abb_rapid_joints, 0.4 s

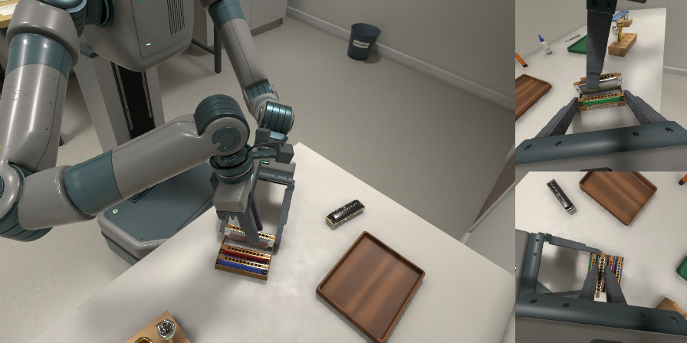R joints 59 49 -48 110 -111 100 27, 626 -301 69, 24 9 -97, 37 -93 0, 18. L joints 38 -7 -46 93 -143 67 -11, 608 -281 21, 30 -77 -56, -93 -37 0, 106. Torso joints 616. Camera 797 -630 627, -33 61 -72, 83 54 8
T_ROB_R: MoveAbsJ [59.2,49.0,-47.7,110.2,-111.2,99.7,27.2], vmax, fine, tool0;
T_ROB_R: g_MoveTo 17.9;
T_ROB_L: MoveAbsJ [38.0,-7.1,-45.9,92.5,-142.9,66.7,-10.9], vmax, fine, tool0;
T_ROB_L: g_MoveTo 106.1;
Set_torso [616.3];

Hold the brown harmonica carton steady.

T_ROB_R: MoveAbsJ [57.8,49.4,-48.1,110.1,-112.2,98.2,26.6], vmax, fine, tool0;
T_ROB_R: g_MoveTo 12.0;
T_ROB_L: MoveAbsJ [38.1,-7.1,-45.9,92.5,-142.8,66.7,-10.9], vmax, fine, tool0;
T_ROB_L: g_MoveTo 102.1;
